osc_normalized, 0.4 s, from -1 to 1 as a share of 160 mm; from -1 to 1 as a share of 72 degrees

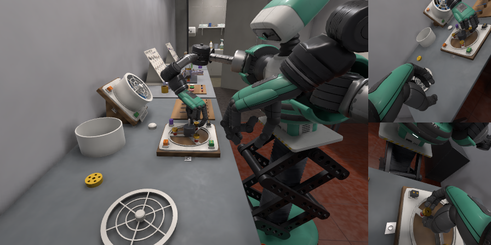R 406 -17 908, 0 1 -100, -80 59 0, 22, tips 14 28 124, 24 65 125, 6 66 125, -10 40 61, -21 39 55. L 366 357 1048, 0 -1 -100, -82 58 0, 24, tips 15 -27 124, 24 -67 125, 6 -66 125, -10 -41 66, -21 -39 60. Camera 523 656 1237, -9 -90 -43, -99 11 -1

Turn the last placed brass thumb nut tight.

[-0.007, 0.000, -0.002, 0.003, 0.002, 0.683, 0.69, 0.003, 0.023, 0.000, -0.006, -0.019, 0.000, 0.000, -0.032, 0.000, 0.001, -0.001, 0.025, -0.003, -0.002, 0.028, 0.000, 0.000, 0.000, 0.000, 0.000, 0.000, 0.49, 0.000, 0.000, 0.000, 0.000, 0.000, 0.000, 0.000, 0.000, 0.000, 0.000, 0.000, 0.000, 0.000, 0.000, 0.000]
